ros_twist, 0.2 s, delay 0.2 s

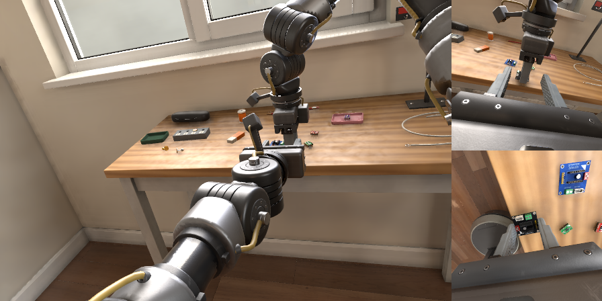R 391 -430 28, 0 0 -100, -2 -100 0, 41. L 395 -334 92, -1 -99 -17, -100 1 0, 56. Camera 276 243 386, 35 -83 -43, -93 -29 -20

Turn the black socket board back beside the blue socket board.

right_twist: {linear: {x: 0.001, y: -0.001, z: 0.005}, angular: {x: 0.00, y: 0.00, z: 0.00}}
right_gripper: {position: 0.031}
left_twist: {linear: {x: 0.000, y: 0.000, z: 0.000}, angular: {x: 0.00, y: 0.00, z: 0.00}}
left_gripper: {position: 0.056}
